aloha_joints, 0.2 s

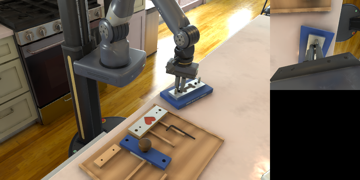R joints 19 31 100 1 49 -112, 436 -127 50, 0 1 -100, -100 -3 0, 9. Torso joints 529. Base. Camera 630 -897 609, -37 72 -59, 89 46 0
[0.332, 0.545, 1.740, 0.015, 0.861, -1.946, 0.08, 0.529, 0.000, 0.000, 0.000]

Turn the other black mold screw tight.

[0.329, 0.545, 1.737, 0.010, 0.861, -1.544, 0.00, 0.529, 0.000, 0.000, 0.000]
